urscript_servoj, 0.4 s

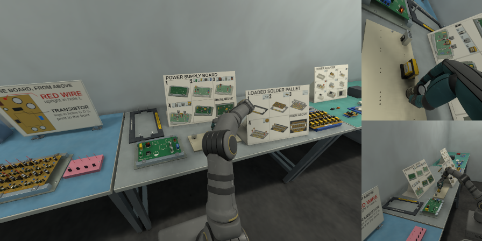R joints 7 43 -53 70 69 90 -103, 505 -212 38, 0 0 -100, 70 71 0, 10, tips 13 22 104, 13 53 105, 5 37 60. Torso joints 341. Base. Camera 24 135 528, 78 -21 -60, -26 -97 0
servoj([0.1159, 0.7499, -0.9232, 1.2157, 1.2091, 1.5777, -1.8001])
rq_move(224)
set_thumb([0.013, 0.022, 0.104])
set_index([0.013, 0.053, 0.105])
set_middle([0.005, 0.037, 0.060])
set_torso([0.341])
set_base([0.000, 0.000, 0.0000])

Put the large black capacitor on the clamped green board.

servoj([0.0117, 0.6323, -0.9670, 1.2777, 1.1802, 1.5081, -1.7000])
rq_move(255)
set_thumb([0.013, 0.030, 0.103])
set_index([0.014, 0.046, 0.103])
set_middle([0.005, 0.037, 0.057])
set_base([0.000, 0.000, 0.0002])
